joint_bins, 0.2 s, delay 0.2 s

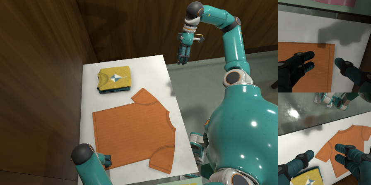R joints 76 103 -7 114 -48 100 121, 382 -280 1026, 1 37 -93, -34 87 35, 40, tips 0 -29 145, 12 28 146, -12 28 146. L joints 132 77 -100 85 -71 84 66, 581 316 869, -1 0 -100, 83 56 -1, 39, tips 0 28 145, 12 -28 147, -12 -28 147. Torso joints 330. Base. Camera 362 339 1660, 20 -48 -85, -94 -35 -2

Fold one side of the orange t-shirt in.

146 101 114 121 119 131 120 81 128 128 128 128 128 128 128 128 128 128 128 128 128 128 128 128 79 128 128 128 128 128 128 128 128 128 128 128 128 128
